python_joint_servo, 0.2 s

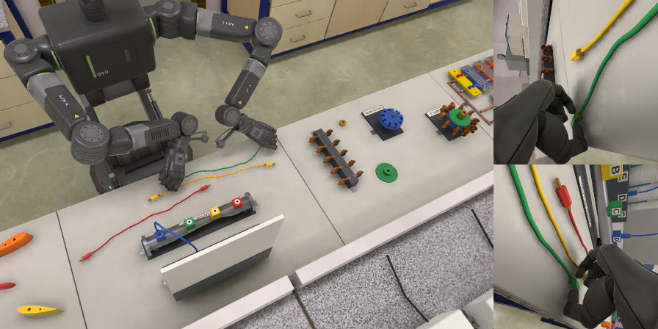R joints 90 -8 -110 87 -128 116 -87, 444 -2 4, -8 -63 -77, 99 -17 3, 9, tips 18 29 106, 18 64 108, 6 43 74, -10 40 66, -21 39 59. L joints 95 58 -118 115 29 -95 77, 455 413 2, -19 60 -78, -94 -34 -4, 9, tips 17 -30 106, 18 -64 108, 6 -43 74, -10 -40 66, -22 -39 59. Torso joints 186. Base. Camera 1047 -113 1120, -41 31 -86, 50 86 7
right.servo_j([1.571, -0.138, -1.929, 1.518, -2.232, 2.016, -1.520])
right.gripper.move(0.009)
right.move_thumb(0.018, 0.029, 0.106)
right.move_index(0.018, 0.064, 0.108)
right.move_middle(0.006, 0.043, 0.074)
right.move_ring(-0.010, 0.040, 0.066)
right.move_little(-0.021, 0.039, 0.059)
left.servo_j([1.667, 1.019, -2.058, 2.007, 0.514, -1.659, 1.349])
left.gripper.move(0.009)
left.move_thumb(0.017, -0.030, 0.106)
left.move_index(0.018, -0.064, 0.108)
left.move_middle(0.006, -0.043, 0.074)
left.move_ring(-0.010, -0.040, 0.066)
left.move_little(-0.022, -0.039, 0.059)
torso.move(0.186)
base.move(0.000, 0.000, 0.000)

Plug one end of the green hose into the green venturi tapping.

right.servo_j([1.547, -0.137, -1.925, 1.505, -2.258, 2.016, -1.528])
right.move_thumb(0.017, 0.029, 0.106)
right.move_middle(0.006, 0.044, 0.075)
left.servo_j([1.654, 1.015, -2.060, 1.994, 0.512, -1.640, 1.356])
left.move_thumb(0.017, -0.029, 0.106)
left.move_middle(0.007, -0.043, 0.074)
left.move_little(-0.021, -0.039, 0.060)
